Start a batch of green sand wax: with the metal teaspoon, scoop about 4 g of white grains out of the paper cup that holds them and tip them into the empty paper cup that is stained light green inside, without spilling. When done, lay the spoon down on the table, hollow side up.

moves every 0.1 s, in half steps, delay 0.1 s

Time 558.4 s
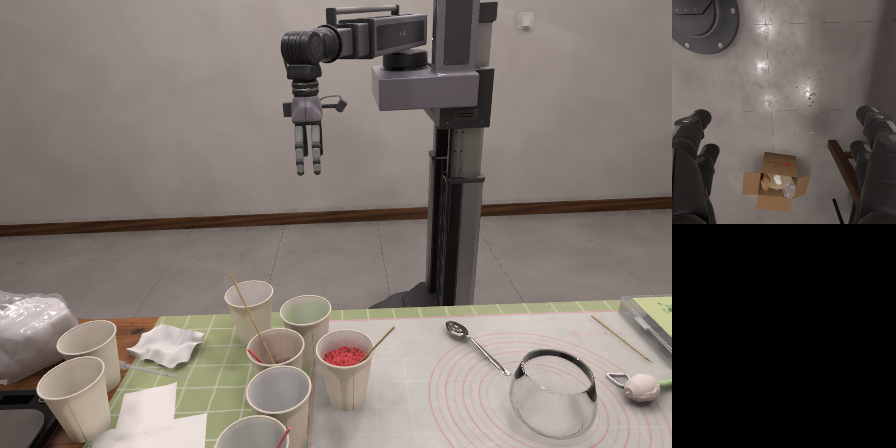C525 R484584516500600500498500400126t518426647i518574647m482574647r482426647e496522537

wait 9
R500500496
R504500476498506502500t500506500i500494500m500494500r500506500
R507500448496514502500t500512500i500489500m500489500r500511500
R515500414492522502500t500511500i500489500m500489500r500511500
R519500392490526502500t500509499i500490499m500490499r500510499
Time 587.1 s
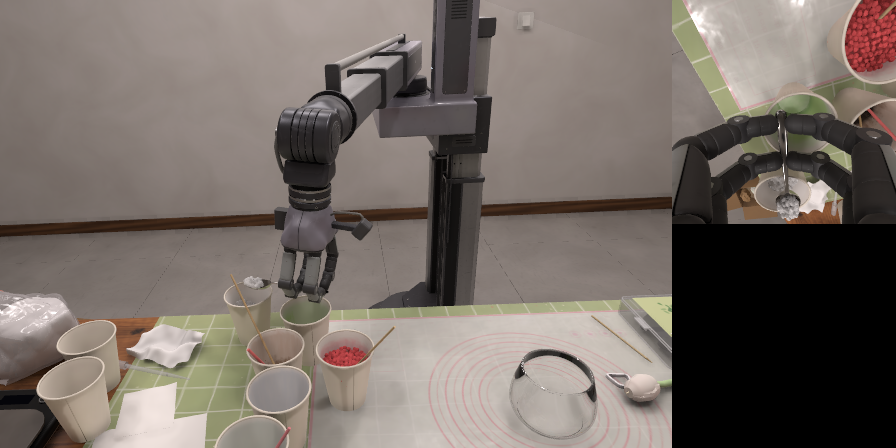C525 R489603402492600501469499405004t518489630i518509631m482509631r482491631e498542426

R560500467500500500500
R562500467498500494500
R548502473494500482500
R536500478492500472500
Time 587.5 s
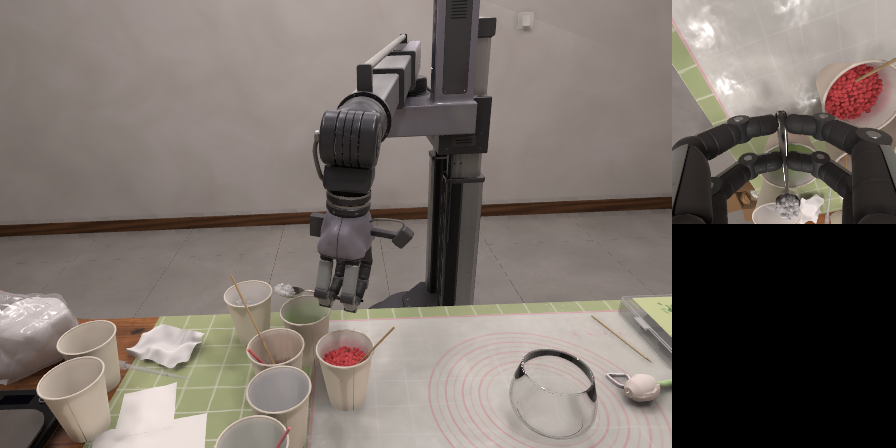C525 R502603395494600501469499405004t518489630i518509631m482509631r482491631e510542419

R520496486490500466500
R514492492488500464500
R506486498488500464500
R500482502488500464500
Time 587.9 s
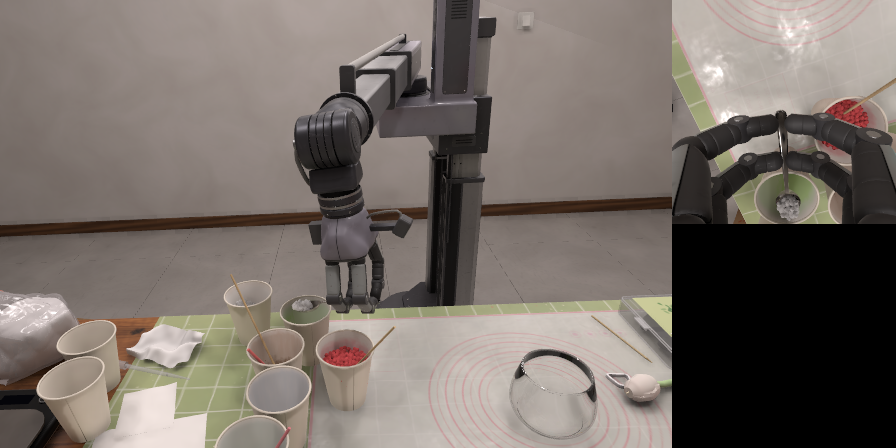C525 R507602392518598493469499405004t518489630i518509631m482509631r482491631e503542420

R494478502490500464500
R490472502490500464500
R488468502488500464500
R486462504488500464500
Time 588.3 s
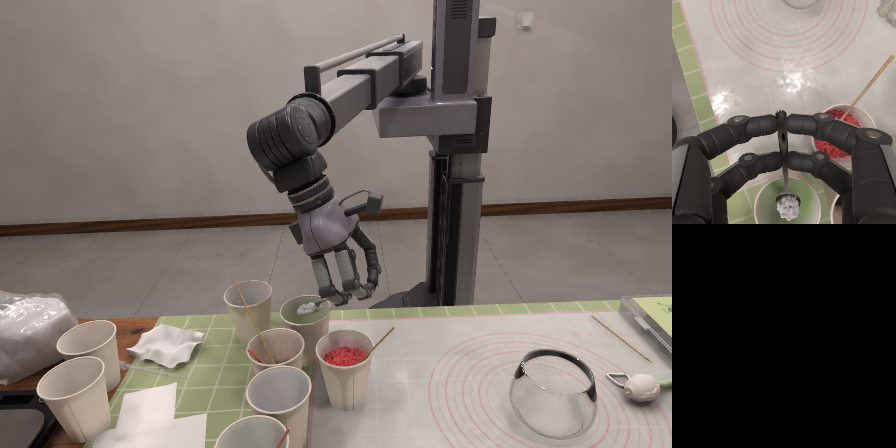C525 R506597392542590486469500405004t518489630i518509631m482509631r482491631e490542424

R486458506490500464500
R482454506490500464500
R480452506488500464500
R478448506488500466500
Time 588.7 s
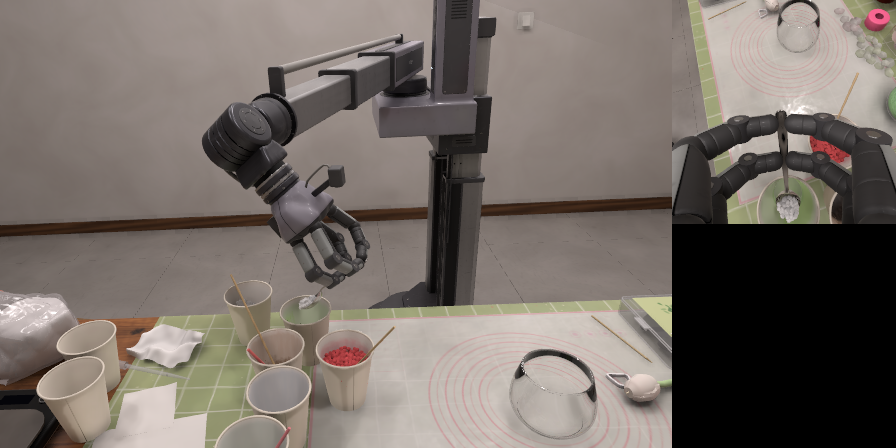C525 R504588393563575480469501405004t518489630i518509631m482509631r482491631e476542428

R482458506492500472500
R484468504494500480500
R492482502
hold
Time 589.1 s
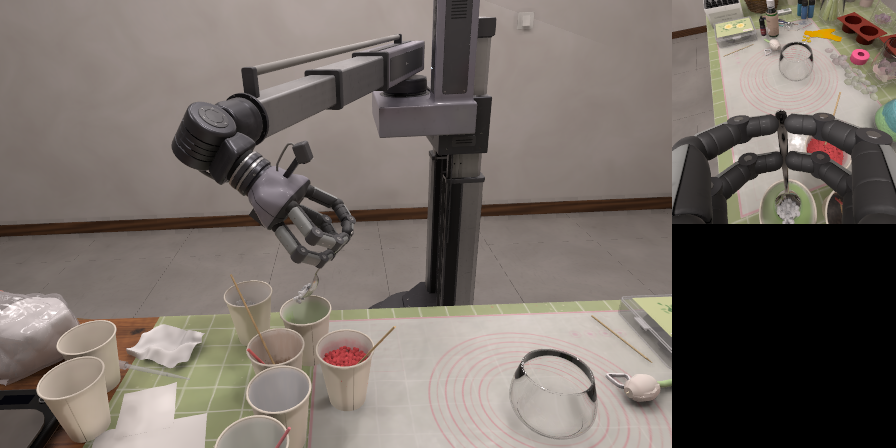C525 R500579394575561476469501405004t518489630i518509631m482509631r482491631e465542431

hold
hold
R500504500
R500514500e500514498
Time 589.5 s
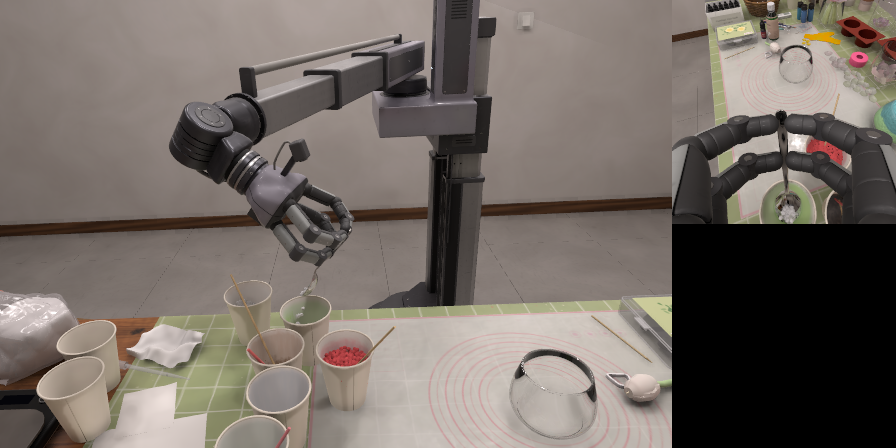C525 R500579394576561476469501405004t518489630i518509631m482509631r482491631e464542432

R500532500e500530498
R500548500e500544498
R500556500e502548498
R500554500e502548498
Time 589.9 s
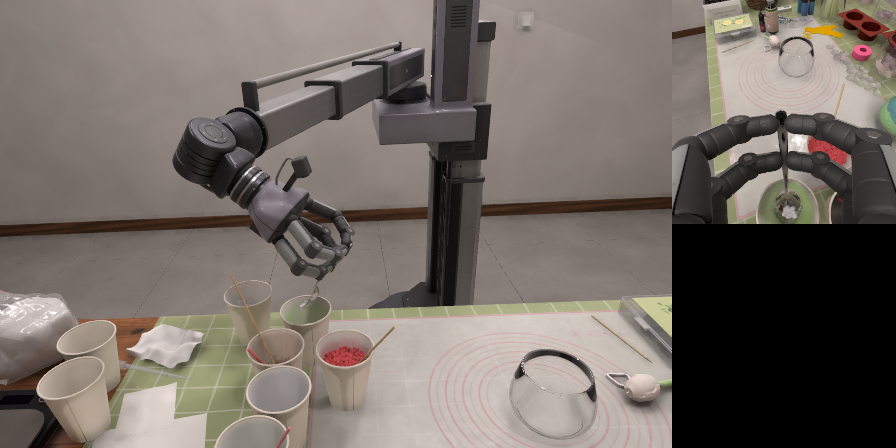C525 R500586394575561476469501405004t518489630i518509631m482509631r482491631e464547431

R500546500e498546500
R500532500e496536500
hold
hold
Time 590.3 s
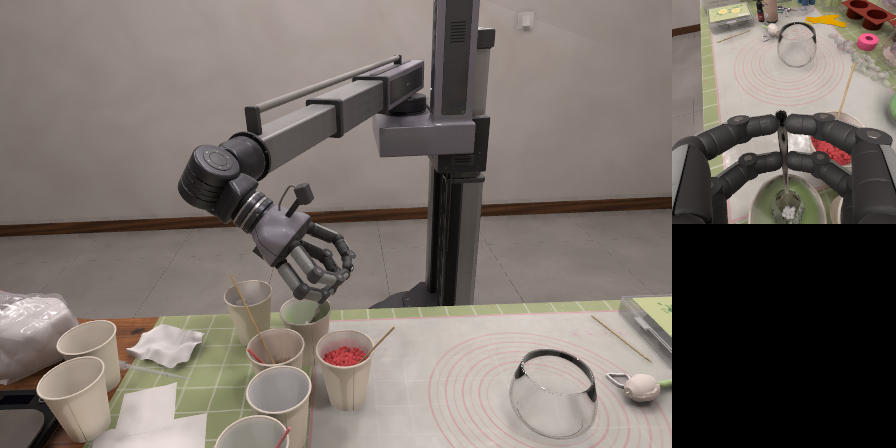C525 R500594394576561476469501405004t518489630i518509631m482509631r482491631e464557431

hold
hold
hold
R496490502498500494500
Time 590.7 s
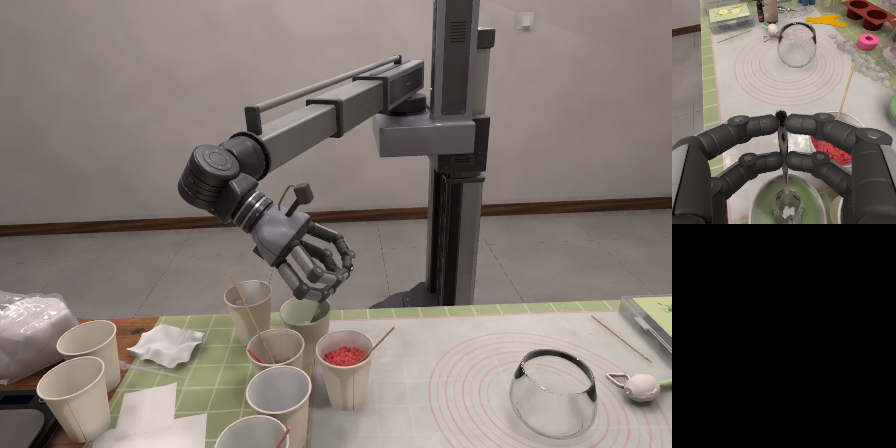C525 R500594394576561476469501405004t518489630i518509631m482509631r482491631e464557431

R490478504496500488500
R486470504496500484500
R486466504494500482500
R484464504494500480500
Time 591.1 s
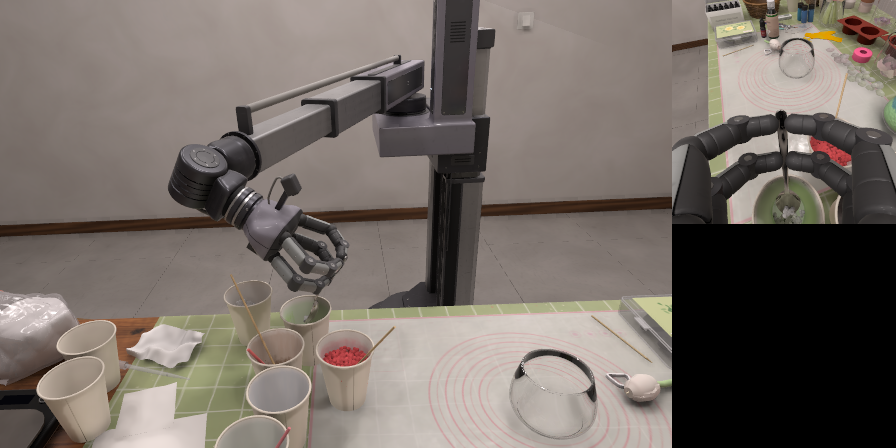C525 R499589395581553475469502405004t518489630i518509631m482509631r482491631e460557433

R482464506494500480500
R480462506494500480500
R480462506494500480500
R480462506494500480500
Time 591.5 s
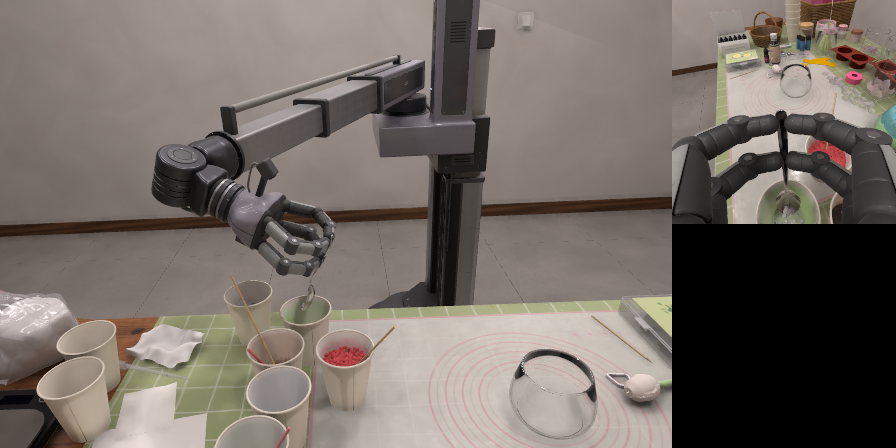C525 R495581396587540473469502405004t518489630i518509631m482509631r482491631e453557435

R478462506494500480500
R480464506494500482500
R482468506496500484500
R490482504
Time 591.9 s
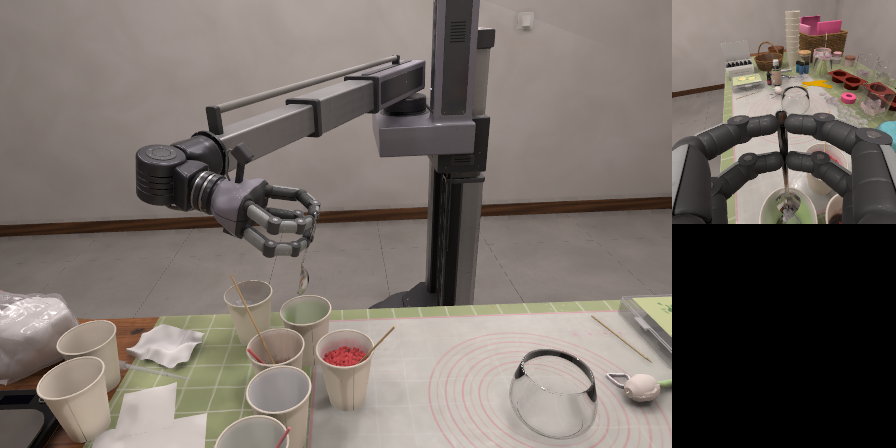C525 R491574397592528471470502405004t518489630i518509631m482509631r482491631e447557436

R496492502498498496500
R500498500
hold
hold
